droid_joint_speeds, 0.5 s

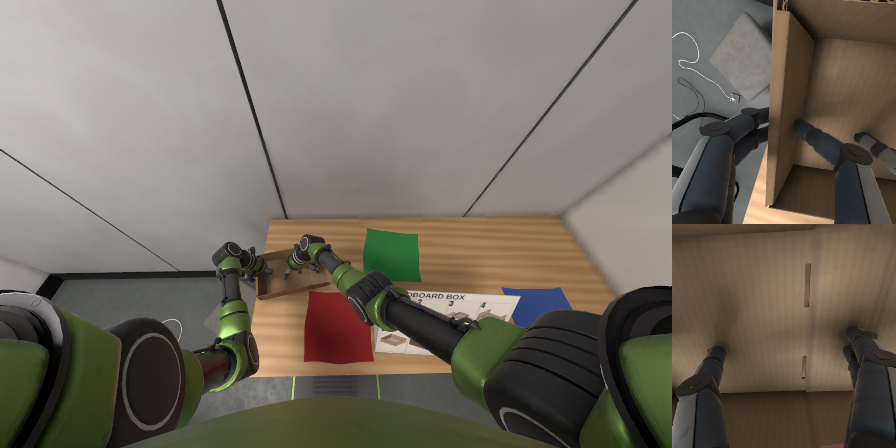R joints -36 31 35 44 -59 89, 483 151 16, 0 -1 -100, 27 -96 1, 126, tips 0 -75 146, 12 74 147, -12 74 147. L joints 22 4 79 33 -90 78, 458 327 37, -2 11 -99, 22 -97 -11, 16, tips 0 18 143, 12 -15 145, -12 -15 145. Torso joints 752. Base. Camera 99 -1 967, 56 0 -83, -1 -100 0

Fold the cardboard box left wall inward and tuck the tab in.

[0.00, 0.00, 0.01, 0.00, 0.00, 0.00, 0.07, 0.000, 0.002, 0.000, 0.000, 0.000, 0.000, 0.000, 0.000, 0.000, 0.11, 0.03, -0.04, 0.17, -0.10, -0.08, 0.99, 0.000, 0.000, 0.000, 0.000, 0.000, 0.000, 0.000, 0.000, 0.000, 0.000, 0.000, 0.000, 0.000]
